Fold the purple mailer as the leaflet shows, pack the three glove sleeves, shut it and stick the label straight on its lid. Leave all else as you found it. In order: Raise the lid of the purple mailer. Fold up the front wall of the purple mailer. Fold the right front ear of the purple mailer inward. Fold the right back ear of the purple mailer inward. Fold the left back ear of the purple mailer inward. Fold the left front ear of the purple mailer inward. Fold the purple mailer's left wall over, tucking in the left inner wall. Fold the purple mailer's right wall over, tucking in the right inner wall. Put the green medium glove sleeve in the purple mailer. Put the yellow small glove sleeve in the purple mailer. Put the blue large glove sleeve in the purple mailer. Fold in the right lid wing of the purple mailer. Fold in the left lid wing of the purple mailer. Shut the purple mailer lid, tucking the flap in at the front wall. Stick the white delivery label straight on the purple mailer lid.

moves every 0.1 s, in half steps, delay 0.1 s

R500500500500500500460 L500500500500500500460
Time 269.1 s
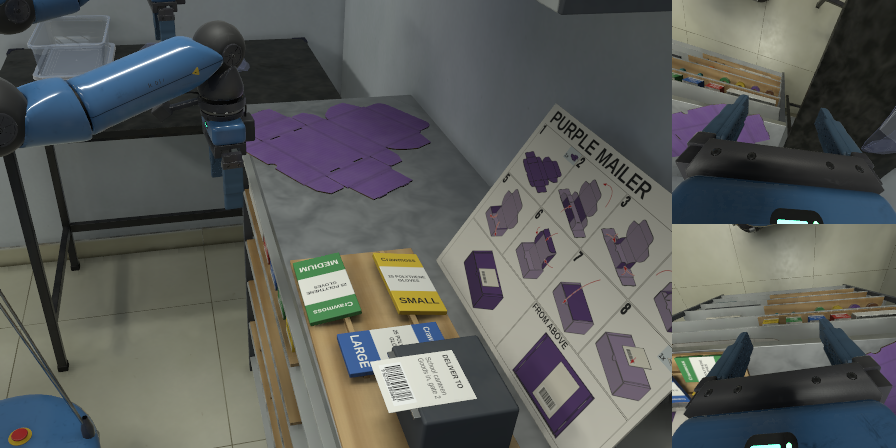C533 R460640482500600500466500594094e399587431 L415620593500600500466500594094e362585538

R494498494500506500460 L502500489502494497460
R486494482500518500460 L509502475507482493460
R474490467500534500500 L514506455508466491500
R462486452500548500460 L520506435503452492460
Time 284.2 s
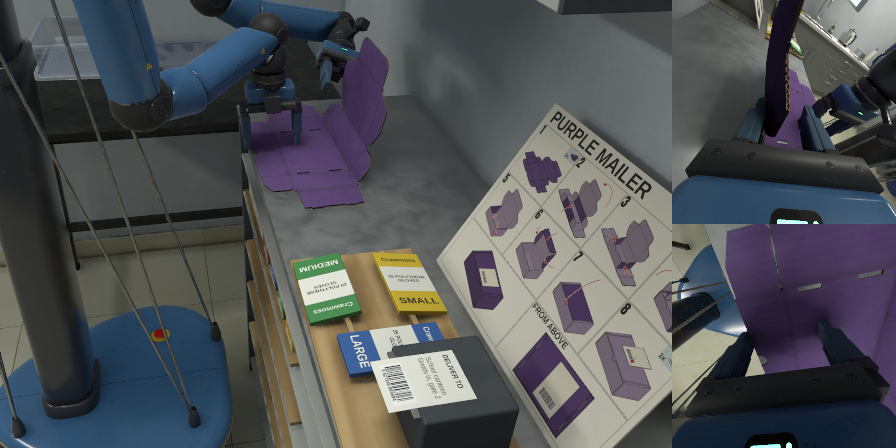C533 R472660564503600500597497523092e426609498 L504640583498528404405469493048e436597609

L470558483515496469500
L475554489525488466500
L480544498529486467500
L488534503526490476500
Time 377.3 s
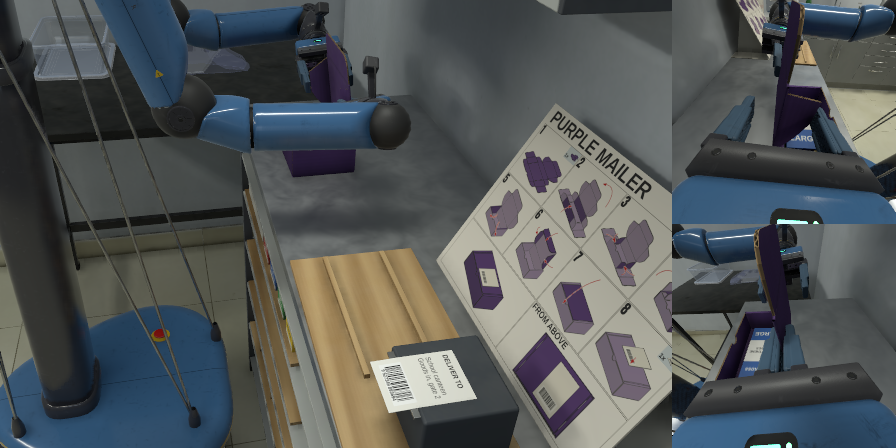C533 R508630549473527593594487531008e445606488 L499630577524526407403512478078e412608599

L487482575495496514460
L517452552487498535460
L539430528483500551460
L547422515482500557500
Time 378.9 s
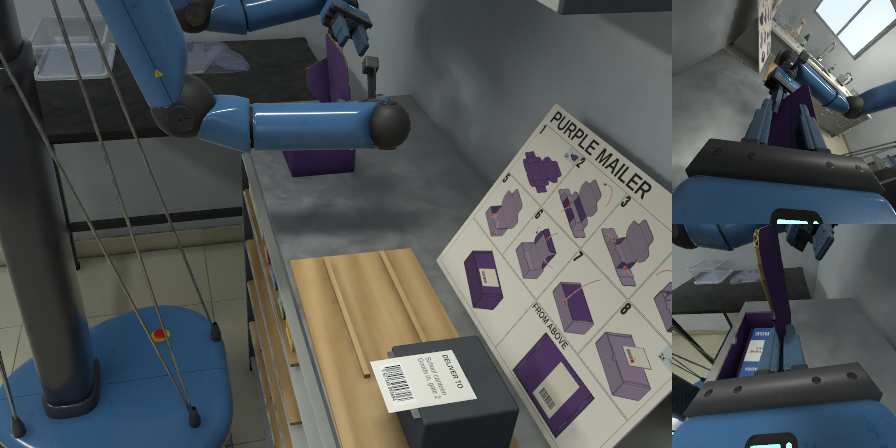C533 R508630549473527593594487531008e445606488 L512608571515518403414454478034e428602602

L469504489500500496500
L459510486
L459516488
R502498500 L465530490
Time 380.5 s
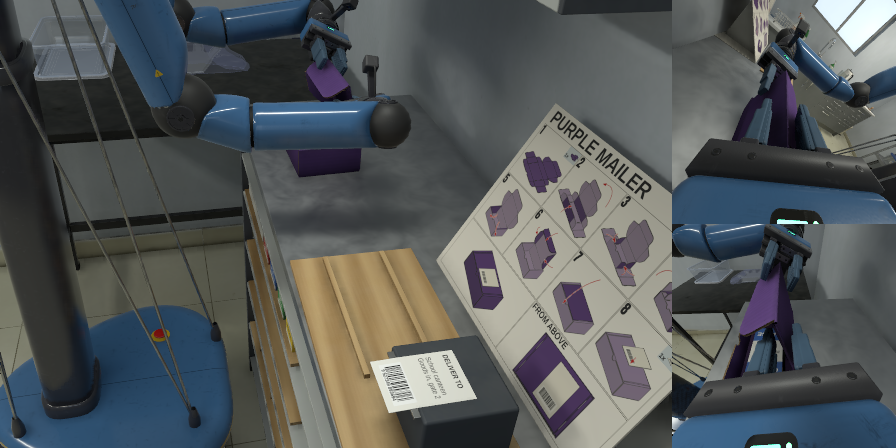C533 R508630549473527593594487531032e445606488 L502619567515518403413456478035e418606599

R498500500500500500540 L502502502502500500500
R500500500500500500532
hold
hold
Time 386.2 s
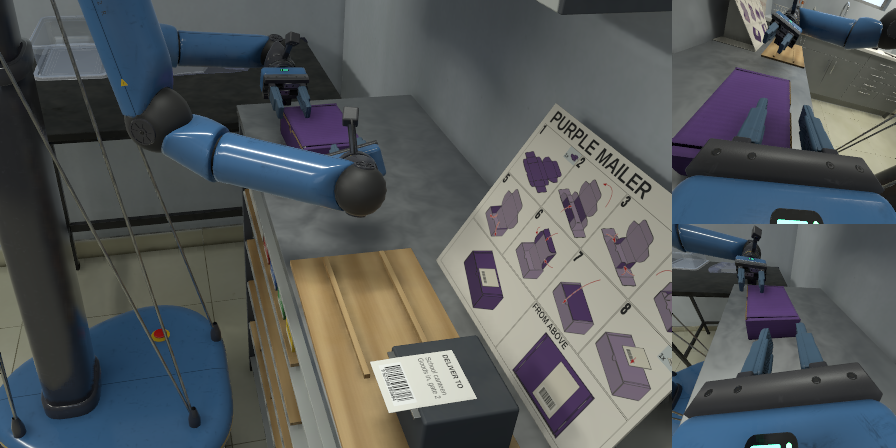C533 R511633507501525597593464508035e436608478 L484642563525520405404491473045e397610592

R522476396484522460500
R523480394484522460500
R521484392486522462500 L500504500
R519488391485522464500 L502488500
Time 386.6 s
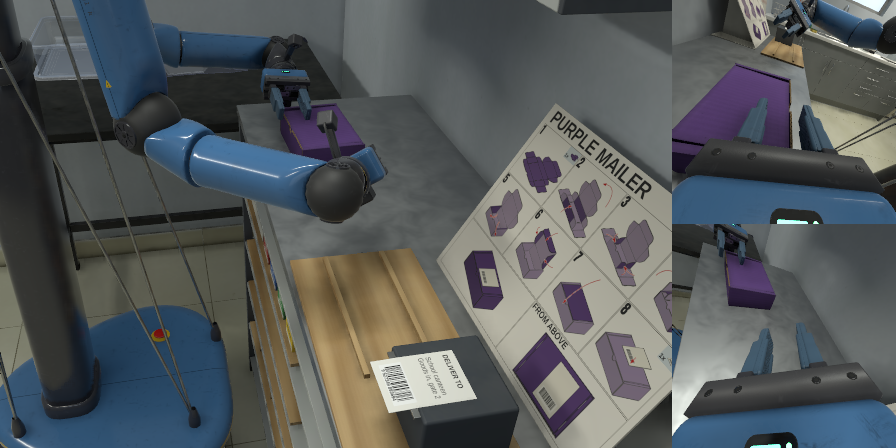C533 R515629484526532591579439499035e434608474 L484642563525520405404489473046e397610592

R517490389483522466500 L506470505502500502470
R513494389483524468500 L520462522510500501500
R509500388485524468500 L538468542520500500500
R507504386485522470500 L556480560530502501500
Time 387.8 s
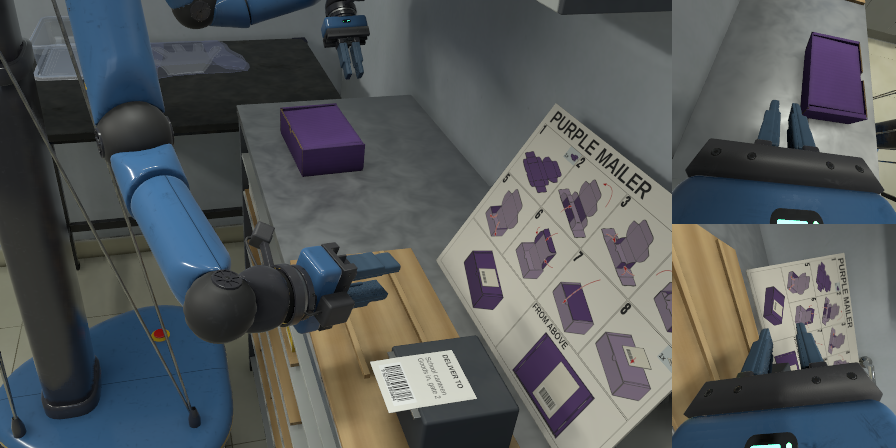C533 R520630410583520552523403502035e436601449 L516633598521569431404503473016e431600607

R500502442491514487500 L505500507
R501500472
R501500490
R500500500500500500500
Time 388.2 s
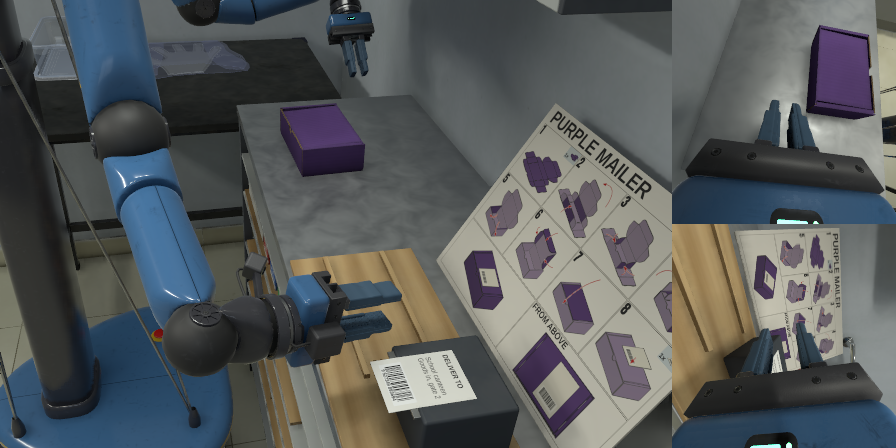C533 R520630402587517546517402504035e437599445 L517633599522571433404504473016e431600607

hold
hold
hold
B498498500
B493493500
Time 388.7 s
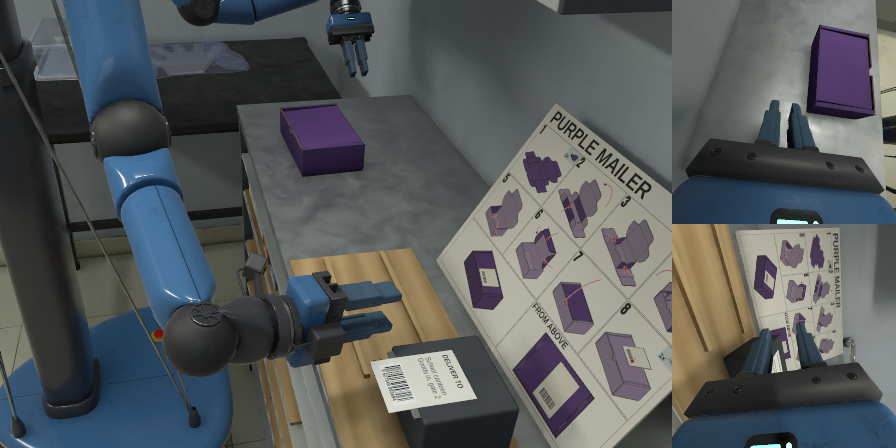C533 R520630402587517546517402504035e436599444 L517633599522571433404504473016e431600607

B485485500
L497496494500500500500 B479478501
B474473501
B472471500
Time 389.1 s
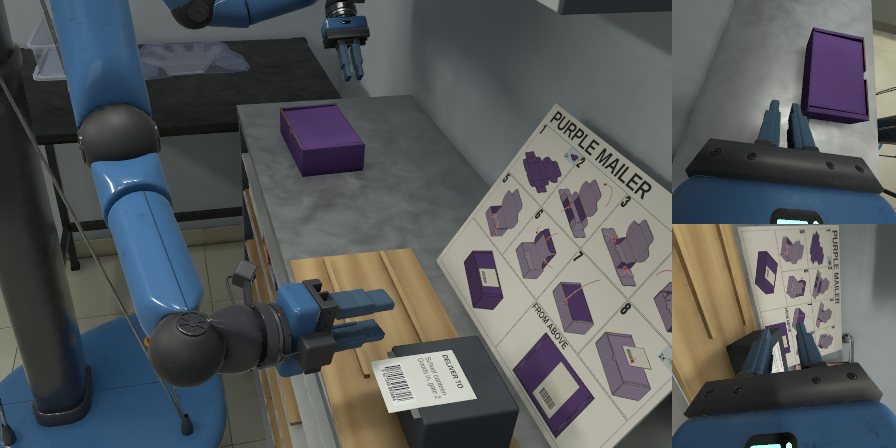C533 R516630394587518546517402505035e430599434 L512634591522570432404503472016e425600596

L498498498 B473472500
B476475501
B481481501
B488488500
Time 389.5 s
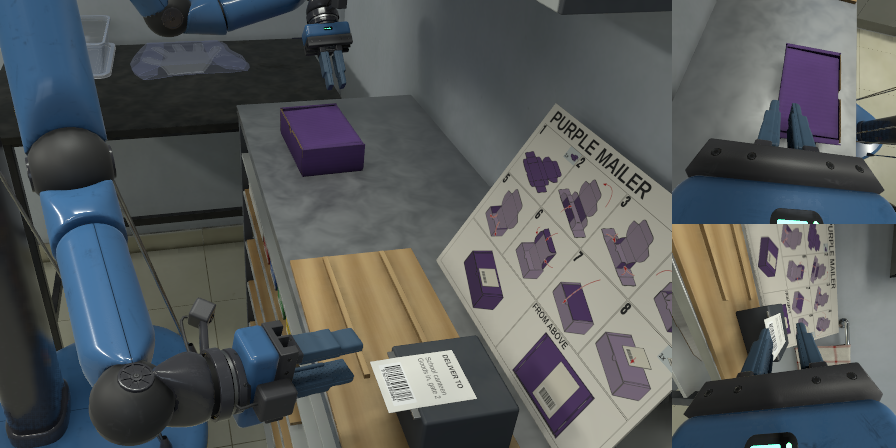C533 R507630379587517547517402504035e423599421 L503633576522571433404504472016e417600583

hold
hold
R506500505
R512512503
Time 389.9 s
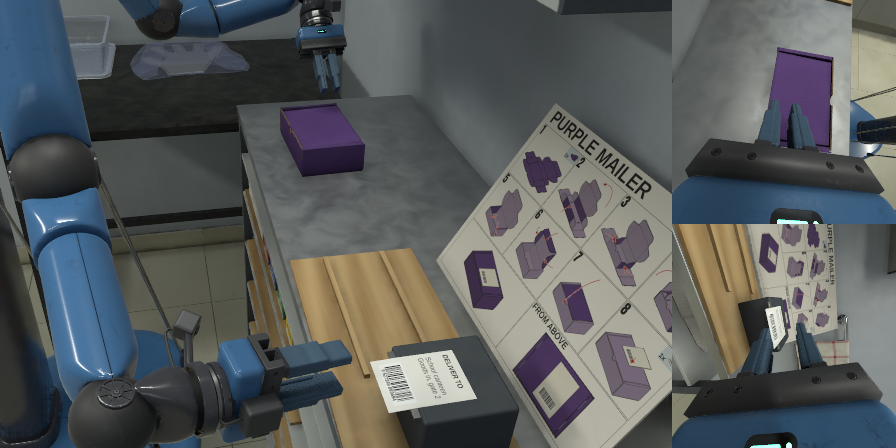C533 R506630377587517547517402504035e422599419 L502633574522571433404503472016e416600582

R518528498
R524536496
R532536499
R534524503
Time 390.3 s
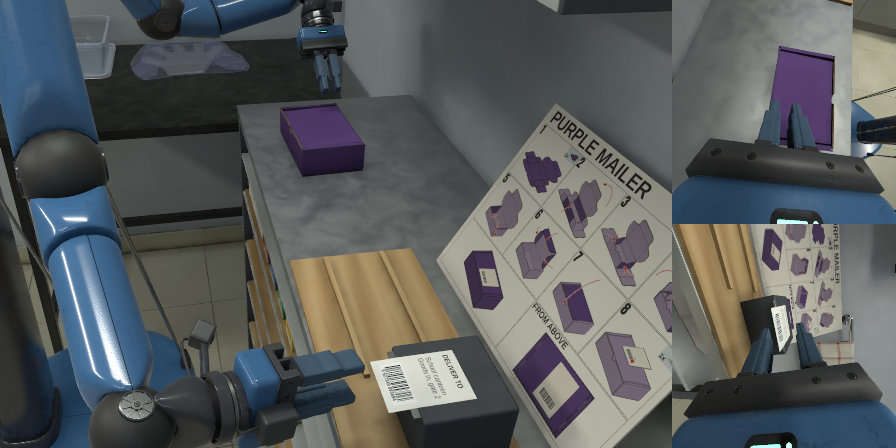C533 R511636377587517547517402504035e427595415 L502633574522571433404503472016e416600582

R531510507
R529502509
R525500507
R516500502
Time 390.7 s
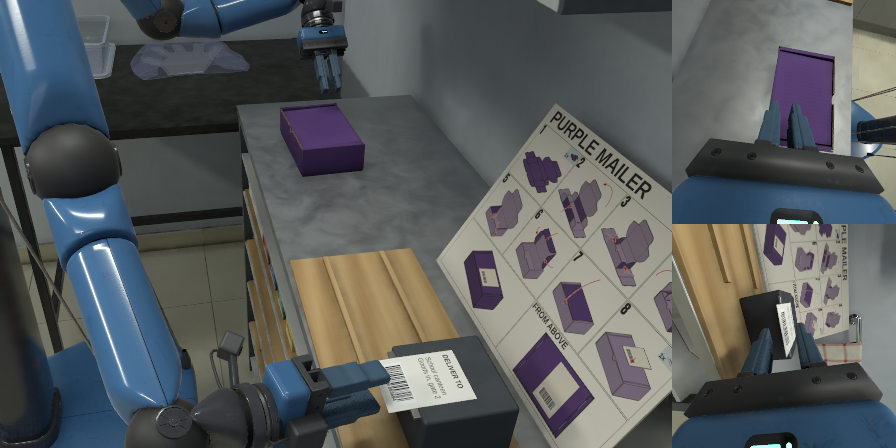C533 R518639379587517547517402504035e431592413 L502633574522571433404503472016e416600582

hold
hold
R498500500500500500465
hold
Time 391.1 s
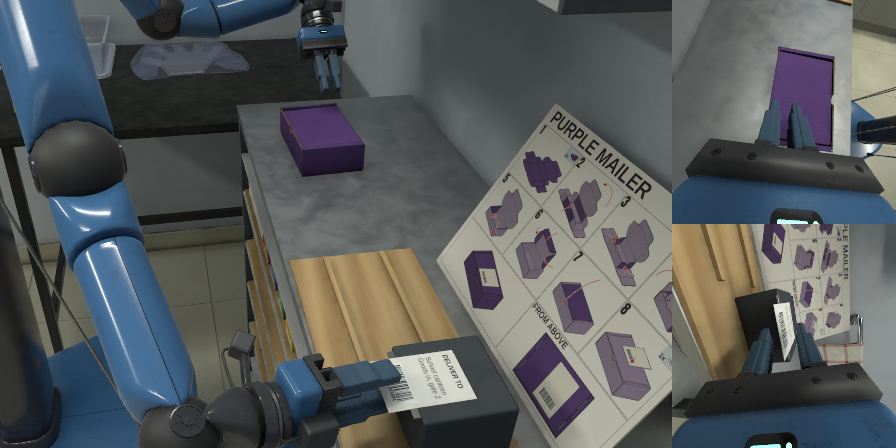C533 R519639379587517547517402504035e431592412 L502633574522571433404503472016e416600582

hold
hold
R500498500
hold
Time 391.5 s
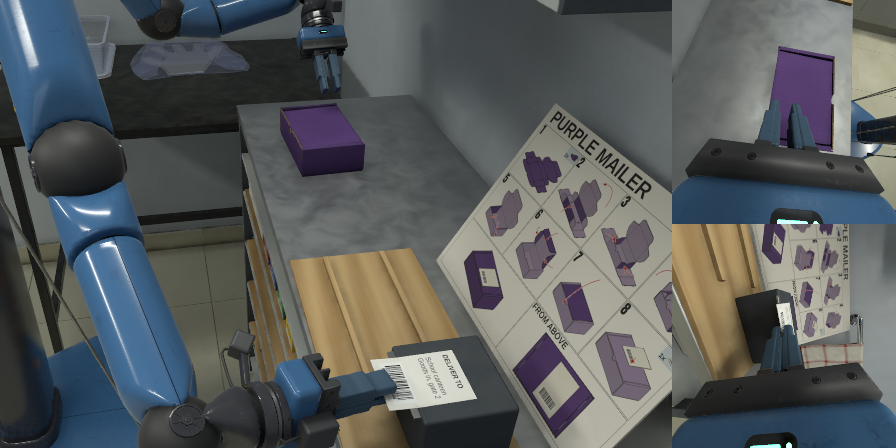C533 R519638379587517547517402504000e431592412 L502633574522571433404503472016e416600582

hold
hold
R496482500500500504500
R494462499499500508500
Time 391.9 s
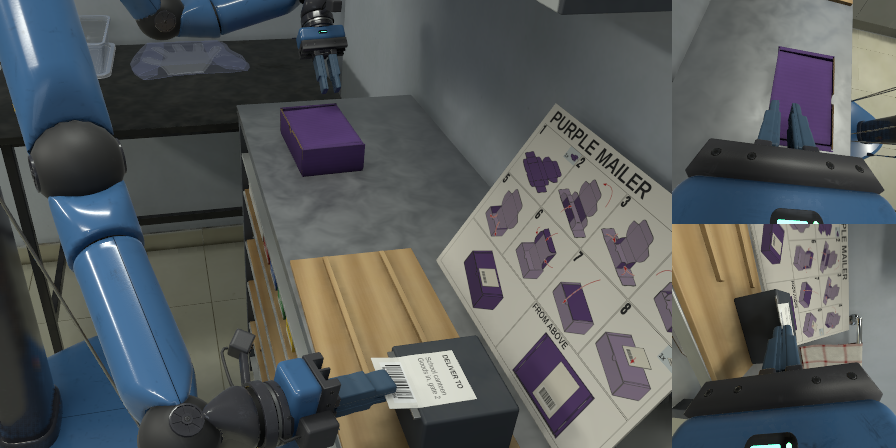C533 R519638379587517547517402504000e431593414 L502633574522571433404503472016e416600582

R489442505497500512500
R486434517497500514500
R489446549497498514500
R494464580497498512500
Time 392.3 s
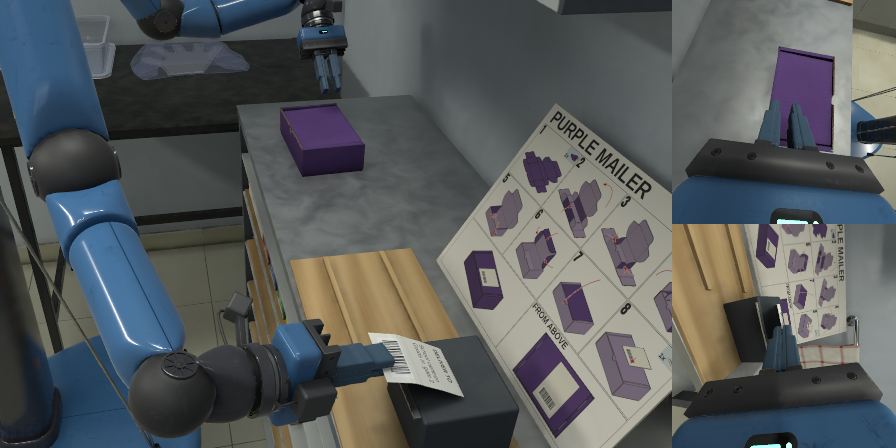C533 R517626381585526546527404506000e425600424 L502633574522571433404503472016e416600582

R496480600499498510500
R497488608499498508500
R497492608497498508500
R495492608497498508500
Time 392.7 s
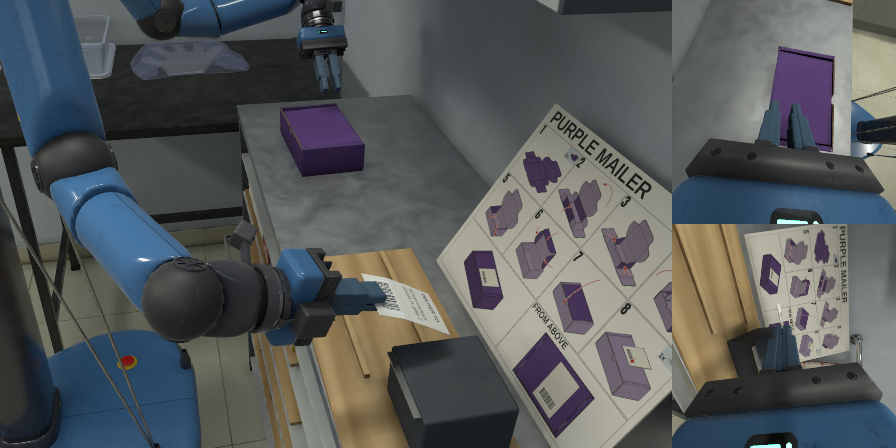C533 R516622403582534546534406509000e418607441 L502633574522571433404503472016e416600582

R495492608499498508500
R495492606499498508500
R495492606499496508500
R497492606499498508500
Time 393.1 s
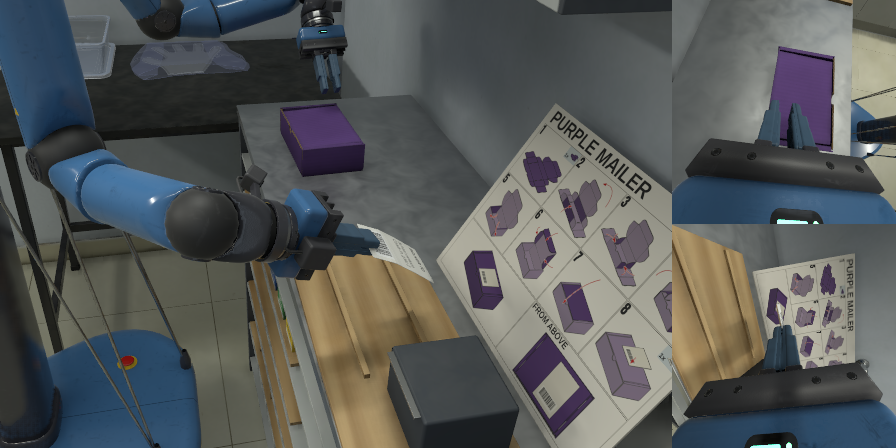C533 R515620427579541546541409511000e409610454 L502633574522571433404503472016e416600582

R497492606499498508500
R495492608499498508500
R493492608497498508500
R493492606497498508500
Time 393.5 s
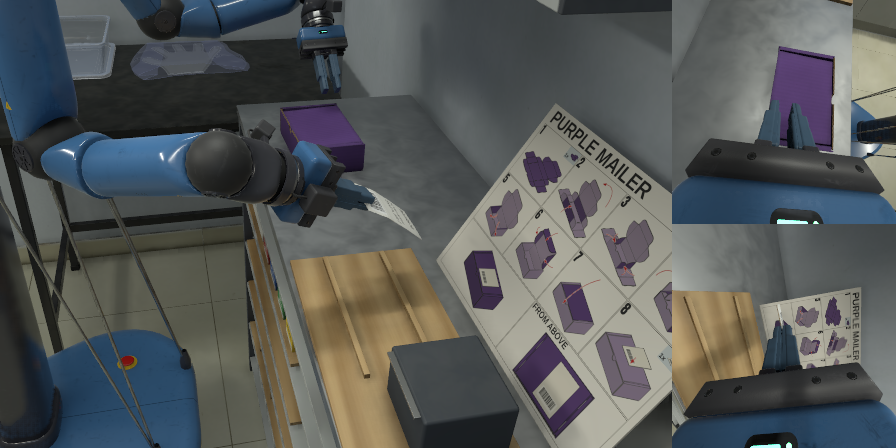C533 R514619451575547546546412512000e400611461 L502633574522571433404503472016e416600582

R493494606499498508500
R491496606499498506500
R489498607500498504500
R487502607500498504500
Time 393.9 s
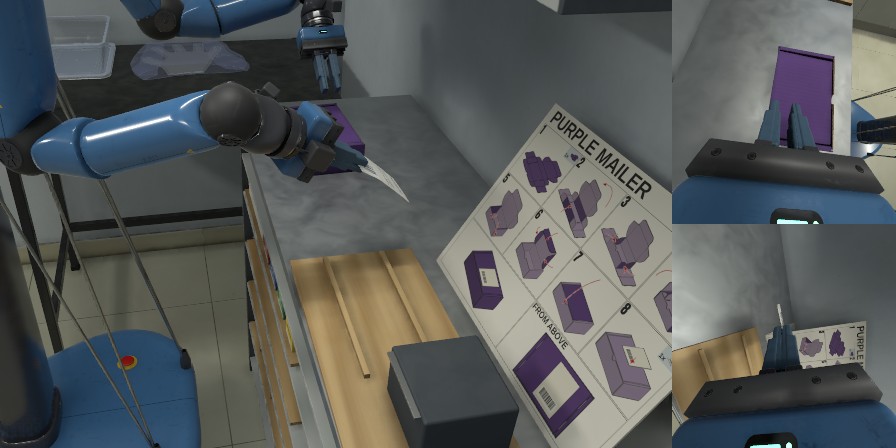C533 R512618474572551546551415514000e393610461 L502633574522571433404503472016e416600582

R483504605
R482506601502498500500
R480508600502498498500
R480510600502498496500
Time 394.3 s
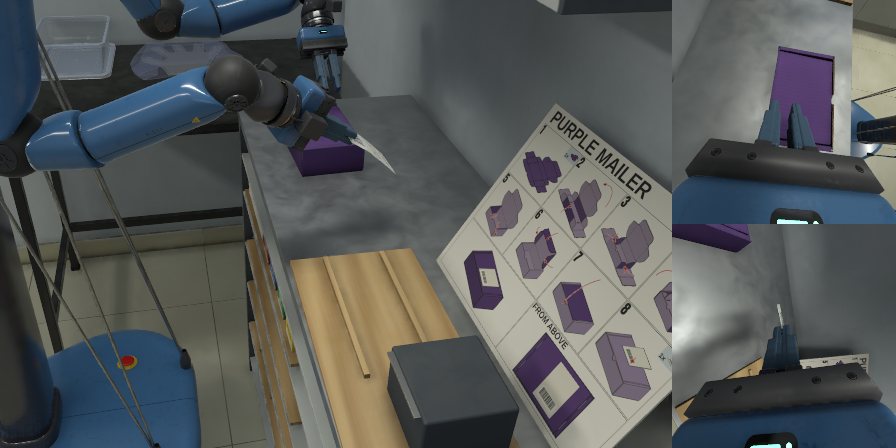C533 R509618494572552546552416515000e391610459 L502633574522571433404503472016e416600582

R476512600503498494500
R472516598503498494500
R470520597503498492500
R470522597503498490500
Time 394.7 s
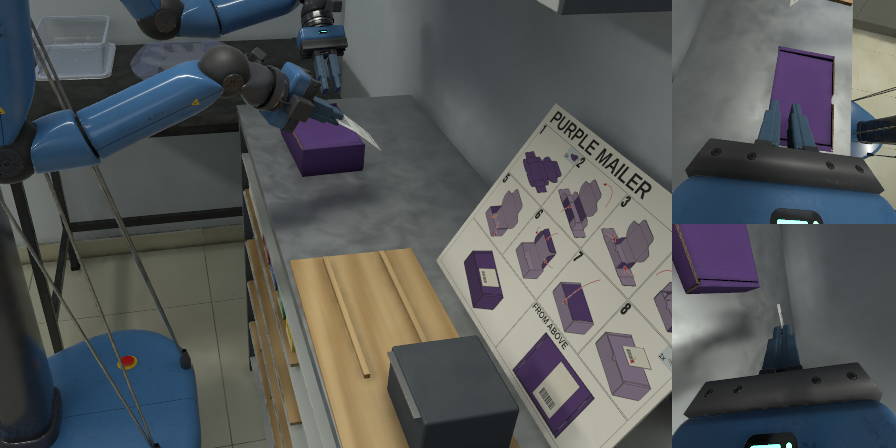C533 R503621519573548548548413514000e391610453 L502633574522571433404503472016e416600582

R468522595503500490500
R466522595503500490500
R468522595503498490500
R469522589503498490500
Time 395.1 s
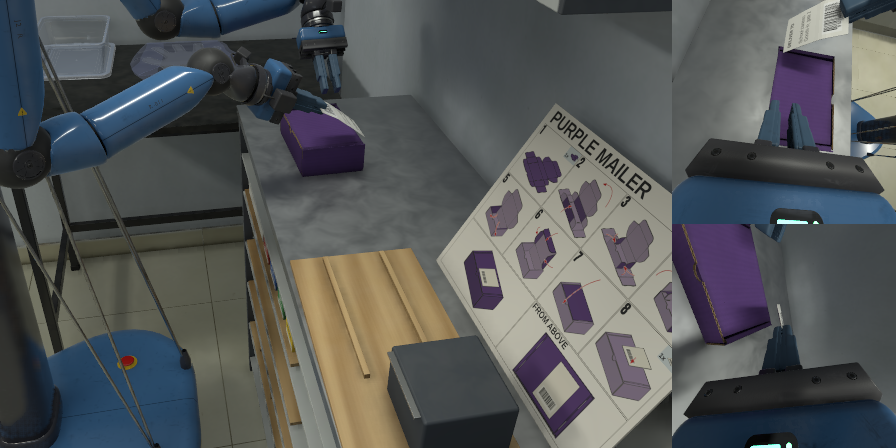C533 R496626540577541549541410512000e397610453 L502633574522571433404503472016e416600582

R475516572503500492500
R481510550502500496500
R489506525
R497502508
